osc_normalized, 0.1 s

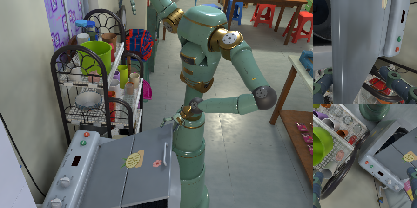R 308 -164 1509, 0 0 -100, 0 100 0, 83, tips 0 -50 96, 0 49 97. L 333 135 1091, 55 -42 -72, 53 -49 69, 32, tips 0 21 96, 0 -23 97. Camera 935 720 1864, -54 -58 -61, -76 65 5

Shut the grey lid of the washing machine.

[0.000, 0.000, 0.000, 0.000, 0.000, 0.000, -1.00, 0.000, 0.000, 0.000, 0.000, 0.000, 0.000, -0.020, 0.020, -0.054, -0.021, -0.013, -0.007, 0.59, 0.000, 0.000, 0.000, 0.000, 0.000, 0.000]
